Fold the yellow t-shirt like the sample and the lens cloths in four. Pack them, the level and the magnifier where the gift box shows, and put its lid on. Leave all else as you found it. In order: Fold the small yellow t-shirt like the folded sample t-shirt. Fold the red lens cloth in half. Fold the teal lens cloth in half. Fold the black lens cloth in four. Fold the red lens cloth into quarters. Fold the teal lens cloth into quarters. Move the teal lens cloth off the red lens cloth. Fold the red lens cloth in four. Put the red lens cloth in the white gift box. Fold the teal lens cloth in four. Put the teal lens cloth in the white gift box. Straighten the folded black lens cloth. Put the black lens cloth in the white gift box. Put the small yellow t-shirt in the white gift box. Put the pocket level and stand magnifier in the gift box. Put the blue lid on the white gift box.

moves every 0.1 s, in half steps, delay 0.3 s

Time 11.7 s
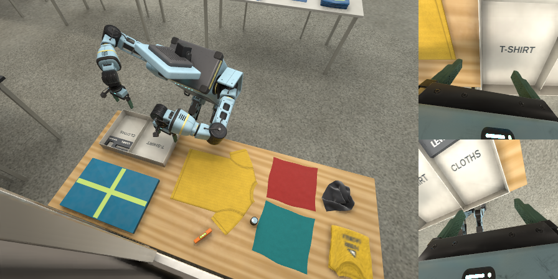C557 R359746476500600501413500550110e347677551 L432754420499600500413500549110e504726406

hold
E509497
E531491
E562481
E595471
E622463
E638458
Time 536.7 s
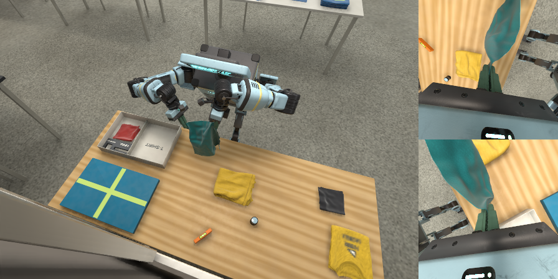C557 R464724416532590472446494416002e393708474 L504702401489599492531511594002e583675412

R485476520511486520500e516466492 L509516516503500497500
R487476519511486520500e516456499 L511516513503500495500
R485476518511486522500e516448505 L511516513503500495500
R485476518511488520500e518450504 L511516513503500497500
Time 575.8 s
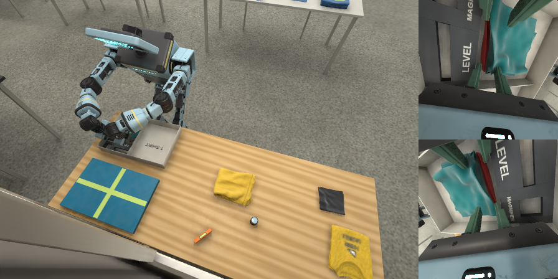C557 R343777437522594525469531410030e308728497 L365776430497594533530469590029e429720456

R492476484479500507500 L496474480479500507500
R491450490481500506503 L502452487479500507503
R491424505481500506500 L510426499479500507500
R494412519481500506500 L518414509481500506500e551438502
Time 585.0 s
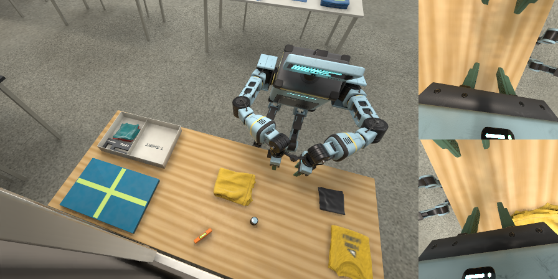C557 R586759375513599496468500405040e539718444 L612758367488599504533500595039e689705395

B497530500
B497529500
B498528500
B498527500
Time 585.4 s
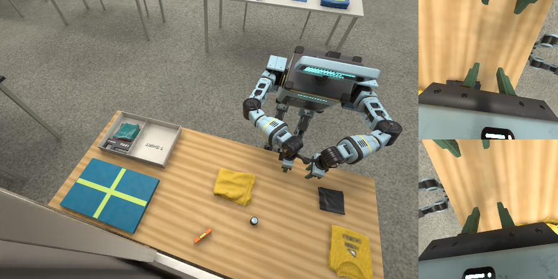C557 R600759372513599496468501405040e553718441 L626758363487599504533500595039e702704392

B498527500
B497526500
B497525500
B498523500
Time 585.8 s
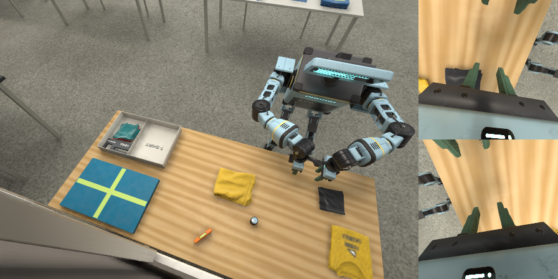C557 R613759368513599496468501405040e568718437 L640759360488599504533500595039e717704388

B498522500
B498522500
B498521500
B499520500
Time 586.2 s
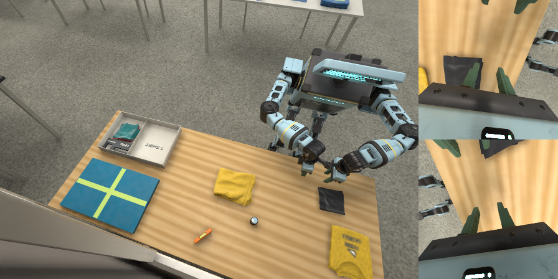C557 R622759366513599496468500405040e576718435 L649758358487599504533500595039e725704386

B499519500
B498518499
B498516499
B498515500
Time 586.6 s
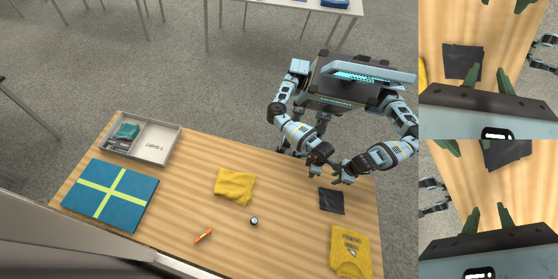C557 R632759364513599496468501405040e587718432 L658758355487599504533500595039e736704383

B499514500
B499513500
B499512500
B499511500
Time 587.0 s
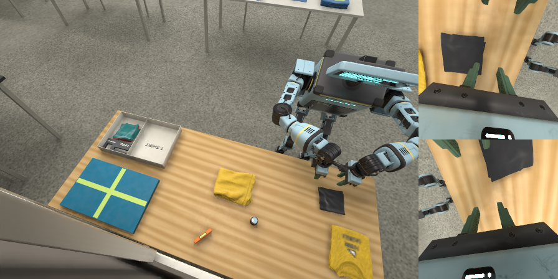C557 R638759363513599496468500405040e592718431 L664758354488599504533500595039e741704382

B499510500
B499509500
B499508500
B500506500
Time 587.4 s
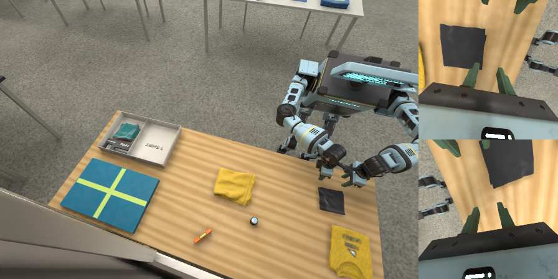C557 R643759361513599496467500405040e598718430 L670758352487599504533500594039e748704380

B500505500
B500504500
B500503500
hold
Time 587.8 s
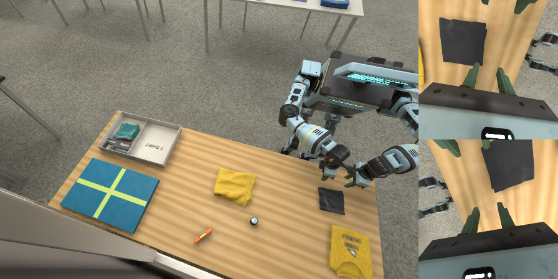C557 R646759361513599496467500405040e601718429 L672758352487599504533500594039e750704380

hold
hold
R502512489494500502492 L499512490494500502492
R508524474489500504475 L499524477489500504475
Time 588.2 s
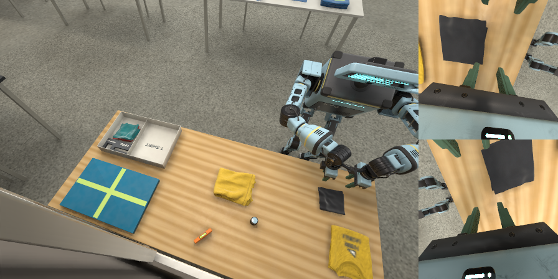C557 R647759360513599496467501405040e602718429 L673758351487599504533500594039e751704379

R513540458483498506500 L499538465483498506500
R514550447477498508482 L497548454478498510484
R509558446477500508500 L495556453478500510500
R507558451479500505495 L494558458481500506495e499524496
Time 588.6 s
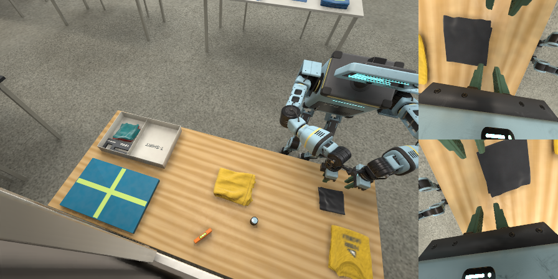C557 R649764355510599488468492405014e604720427 L673763347485599496532508594014e752707379

R499550465484500503500 L494550468487498504500
R495536479492500503500 L493534479492498503500
R497518491496500501500 L497520491496500501500
hold
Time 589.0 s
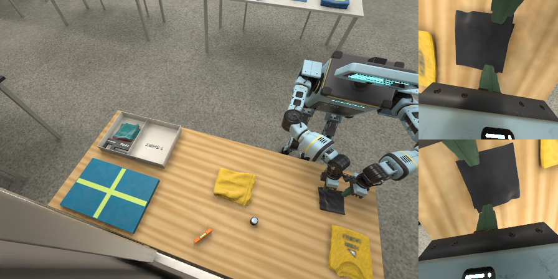C557 R650775345506597475470478407000e607725426 L672774338480597484531522593000e753711378

R497502499
hold
R500500500
R500500500
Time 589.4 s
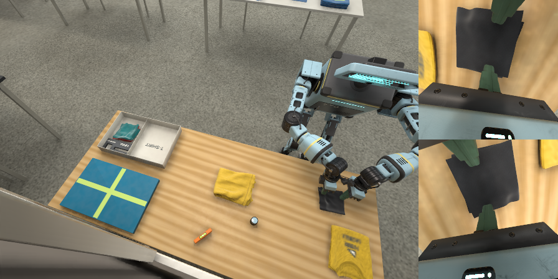C557 R650778343506596473470476408000e608728426 L671778336479596481530524592000e752714378

R500504500 L500504500
R500508500 L500508500
R500514500 L500514500
R500516500 L500516500
R500514500 L500516500
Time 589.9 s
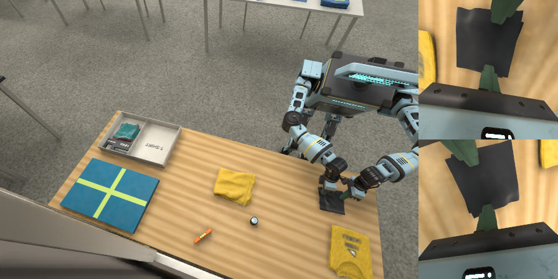C557 R649779343506596473470476408000e608728426 L671778336479596481530524592000e752714378

R502510499 L500510500
hold
R500502500 L500504500
hold
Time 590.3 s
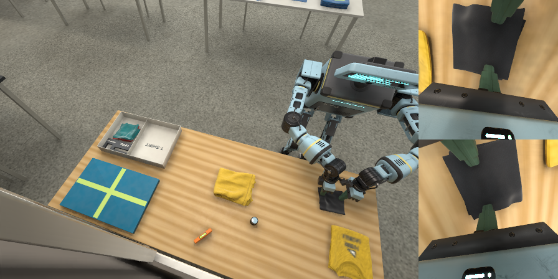C557 R649782343506596473470476408000e608730426 L671781336479596481530524592000e752716377

hold
R501502504 L501504504
R503502508 L503504508
R504502511 L504504511
R505500515e489494504 L505504515
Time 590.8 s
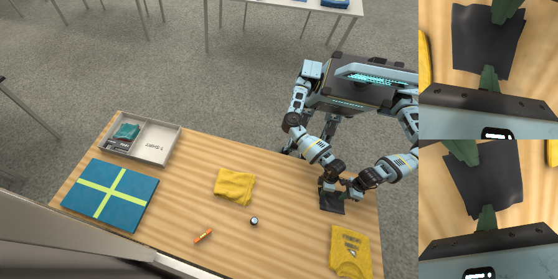C557 R650783343506596473470476408000e608730426 L671781336479596481530525592000e752716377

R505500515 L508504516
R505500515 L508504518
R505502515 L506504519
R505502515 L506504517e506492500
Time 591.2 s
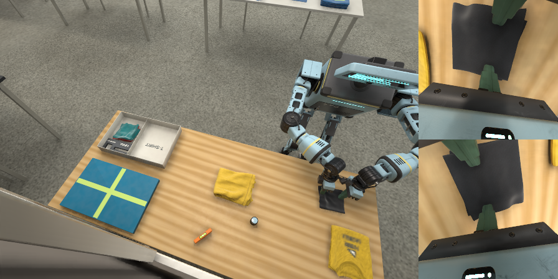C557 R650783346506596473470476408000e606730427 L672781338479596481530525592000e754715377

R504500513 L504504513e504490501
R503500509 L503504509
L502504506
hold
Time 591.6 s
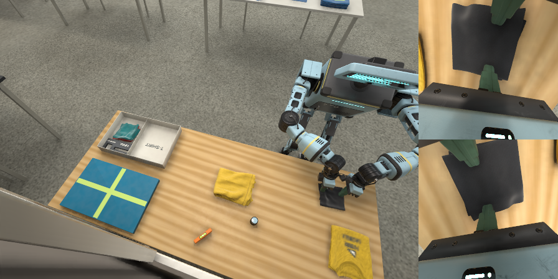C557 R652783349506596473470476408000e604730428 L673781342479596481530525592000e756714377

hold
R503500509 L503504509
R506500519 L506504519
R507502527 L512502528
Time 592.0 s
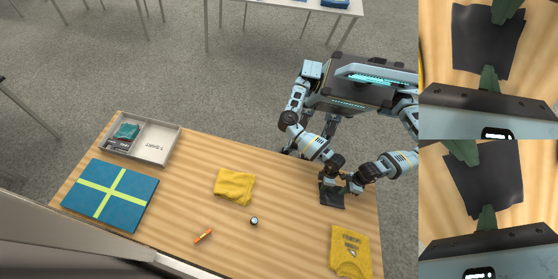C557 R652783350506596473470476408000e603730428 L674781343479596481530525592000e757713377

R510502535 L512502536
R513500538 L513502540
R513500540 L513502540
R513502538 L513502540
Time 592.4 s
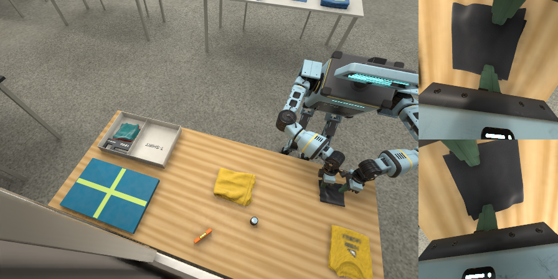C557 R654783356506596472470475408000e600730430 L675781349479596481530525592000e760712377

R513502538e484492510 L513502540e516488503
R513502538e486492509 L513502540e513488502
R513500540 L512502540e511492502
R513500540 L513502538e513494502
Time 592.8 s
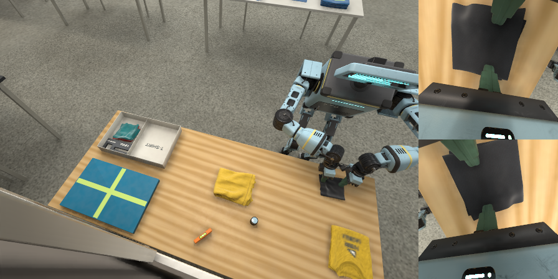C557 R656783364506596472470475408000e597730432 L678781356479596481530525592000e763711377

R511500539 L513500540e513494502
R513500538 L513500540e513496502
R513502538 L511500539e513492502
R513502538 L512500540
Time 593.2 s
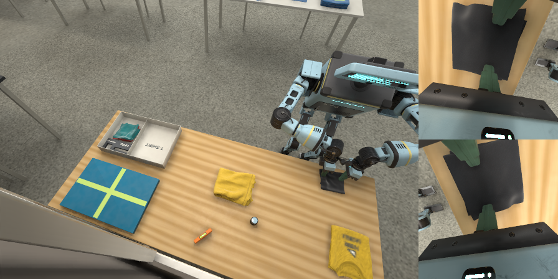C557 R659783372506596472470475408000e594730434 L681782365479596481530525592000e766709378

R512500536 L511500539
R510502530 L510502528
R508502523 L507500521
R504502511501500502500 L504500511
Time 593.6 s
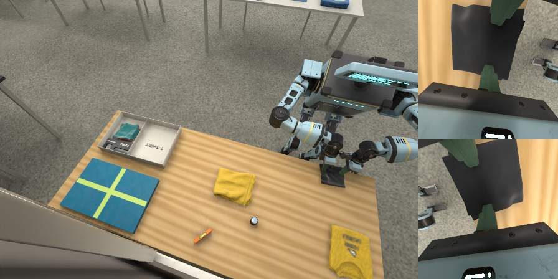C557 R662783381506596472469475408000e592729435 L684782374480596481530524592000e769707378

hold
R500500500
hold
R500498500 L500498500
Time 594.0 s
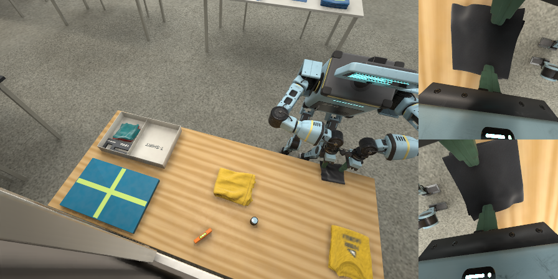C557 R663783385505596473470475408000e591730436 L685782378480596481530524592000e770707378

R503484503496500501500 L501482502496500501500
R505468509492500503515 L504468507492500503515
R508464518481500506500 L506464519481500506500
R510472528472500510526 L510472530472500510520e507468508
R510484535468500511500 L512482534466500512500
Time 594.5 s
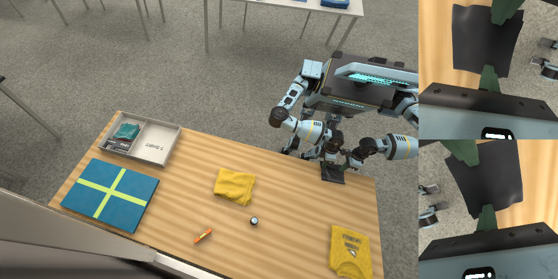C557 R663782385505596472470474408000e592729436 L685780378479596480530525592000e770706379

R509494533466500512535 L509492533466500512509
R510506528466500512500e514502491 L508506531466500512500
R510520528466500512516e521512487 L510520528468500511507
R508528525466500512500 L506526525468500511500
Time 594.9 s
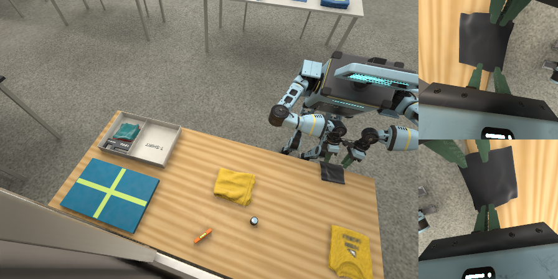C557 R665776391499589454472456415012e591726436 L687774383473589463528544585026e771701380

R506532519468500511500 L505528520468500511500
R504528511473500509500 L503526514473500509500
R503520508481500506500 L503520508481500506500
R501510504 L501512504489500504500
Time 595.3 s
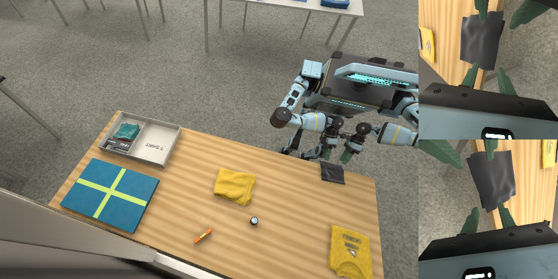C557 R667779397492573433477433430042e595729433 L689778389466574442523566571042e764706378

R503504501498500501505 L501504502496500501505
hold
hold
R499500498500500500497 L499500498499500498497
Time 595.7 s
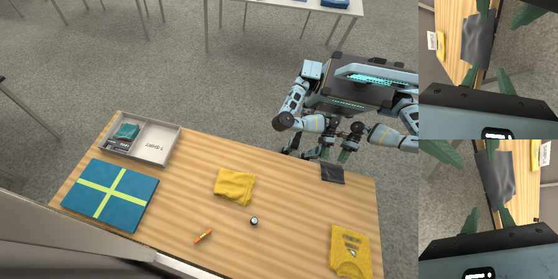C557 R668783399489562423480422440042e599734431 L690782391462562431519578560042e756713377

hold
L500500500500500500500
hold
hold
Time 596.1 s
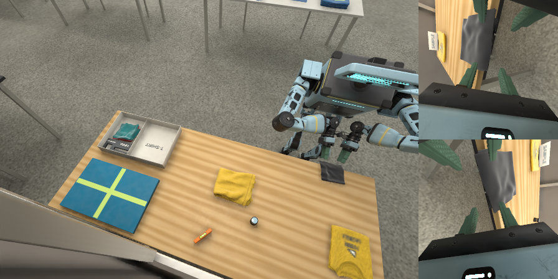C557 R668783399489562422480422440044e599735431 L690782391463562431520578560044e756713377

R497502497500500500505 L499504496500500500505
R495506491500500500515 L497506491500500500515e502494499
R494510483 L494510483
R495510479 L493510479
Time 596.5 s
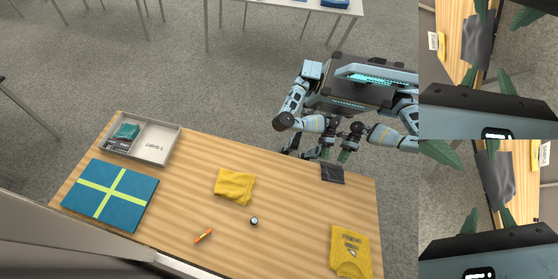C557 R668783398489562422480422440048e598735431 L690782391463562431520578560045e756714377

R492508477 L494508477
R492502475 L492504475
R492500475e494488502 L492502475
R492500475500500500504 L492500475500500500504
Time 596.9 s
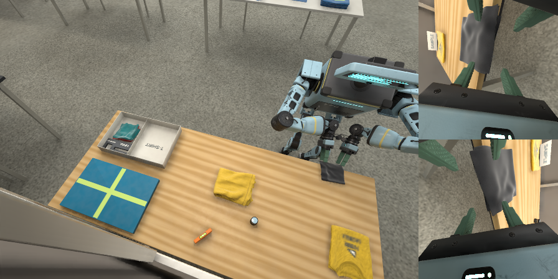C557 R667785395489562422480422440059e598734432 L689784387463562431520578560059e757713377

R494502481 L493500479
R496502487500500500497 L496500487
R497500492 L498500494500500500497
hold
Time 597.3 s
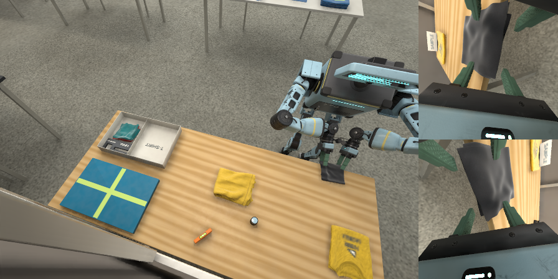C557 R665785389489562423480422440063e596733433 L687784381463562431520578560063e759712377

hold
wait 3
R501498502500500500491 L500498500500500500492
R501496502500500500483 L501496502500500500483
R503494501 L501494502
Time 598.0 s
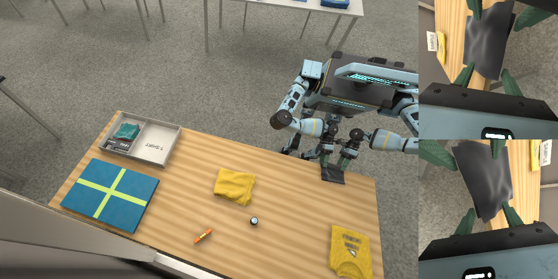C557 R664785388489562422480422440060e595733433 L686784381463562431520578560060e760712377

R501494504500500500491 L501494502500500500491
R501492504 L501494504
R501492504500500500491 L501494504500500500491
R501494502 L501494504e496490501
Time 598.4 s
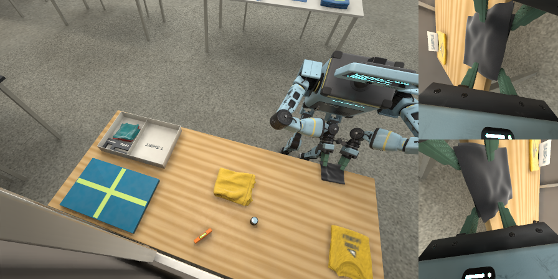C557 R665785388489562422480422440036e595732433 L686783381463562431520578560036e760712377

R501494502500500500491 L501494502500500500491
R501494502 L501494502
R501494502500500500493 L501494502500500500493
L501496502
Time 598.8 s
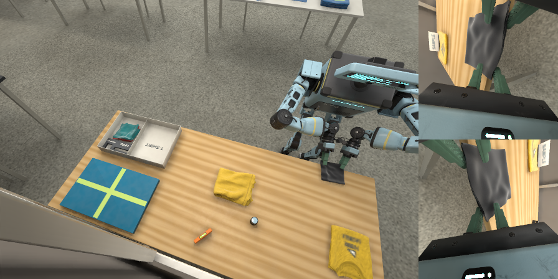C557 R665783389489562423481422440016e595731433 L687782382463562431520578560016e760710378

R500496500500500500497 L500496500
hold
R500500500500500500504
R500500500500500500495 L500500500500500500495
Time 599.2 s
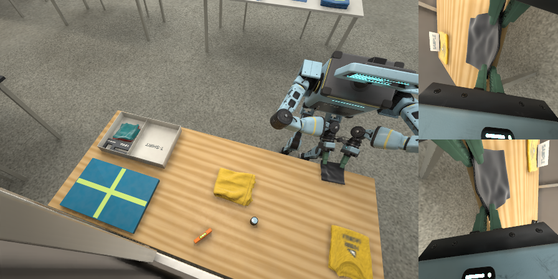C557 R665782389489562423481422440004e595731433 L687781382463562431520578560008e760709378

hold
hold
hold
hold
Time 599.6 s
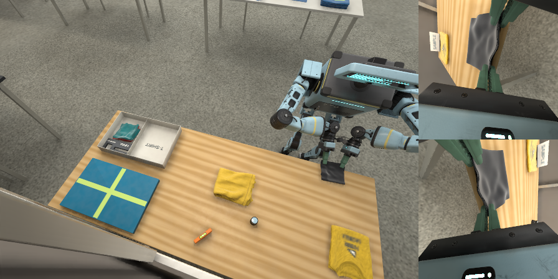C557 R665782389489562422480422440004e595731433 L687781382463562431520578560004e760709378

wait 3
R499488498506500498500 L499486498506500498500
R499472496511500496500 L498472494511500496500
R497456492517500494500 L497456491519500494500
R497446491523500492500e488450508 L497448491523500492500
R497444492527500491500 L497446492525500492500
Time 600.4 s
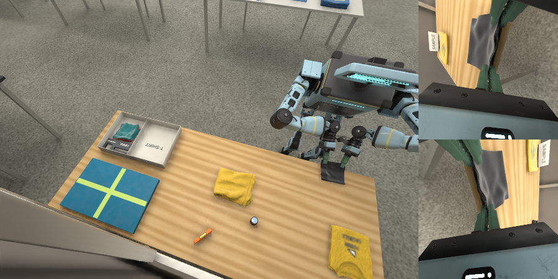C557 R665780389490565424480424438004e595730433 L687778382463564433520576562004e761708378

R499448496527500491500 L500450494527500491500
R499456498527500491500 L499456496527500491500e527458518
R501458497525500492500 L499458498527500491500e520466516
R500458500525500492500 L500460500527500491500e517474513
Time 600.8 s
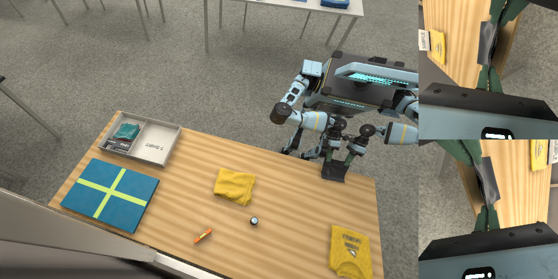C557 R664767387494579439475439424004e592719435 L686766380468579447525561575004e770695382

R500458500525500492500 L502460499525500492500e514480510
R501460504527500491500 L503460501527500491500e510482509
R503456508527500491500 L502458506527500491500
R506452517527500491500 L503454516527500491500
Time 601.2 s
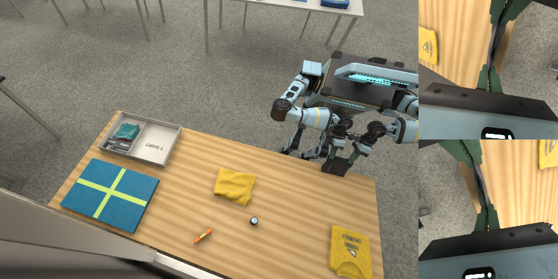C557 R664759387499588452472454416004e591715436 L686758380473588462528546585004e773690384

R508450525527500491500 L508450523527500491500e505510496
R509448527525500492500 L511448526527500491500e503512495
R510448528525500492500 L512450528525500492500
R513452538525500492500 L512452536523500492500
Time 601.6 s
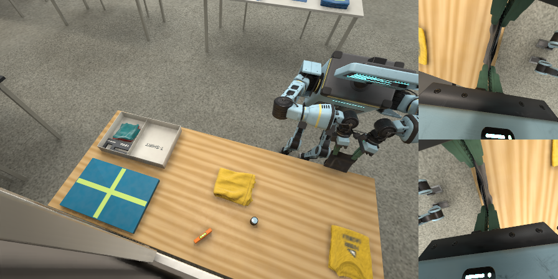C557 R665749390505596471469474408004e592710436 L687748382479596480530526592004e775687386

R515458545521500493500 L514458546521500493500
R513468540515500495500e505480503 L512468540515500495500e498498501
R510476530512498498500 L510478528511498496500e498512494
R505488515 L505488515e498512494
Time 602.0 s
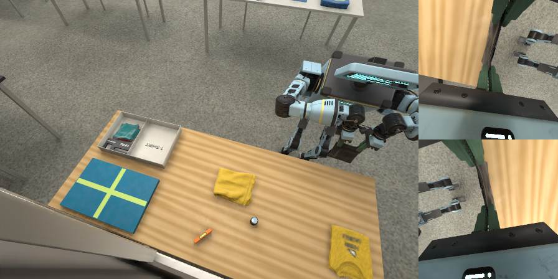C557 R668738397511599489468493405004e594706435 L689737390484599498532507595004e775687386

R501498504504500499500
hold
hold
hold
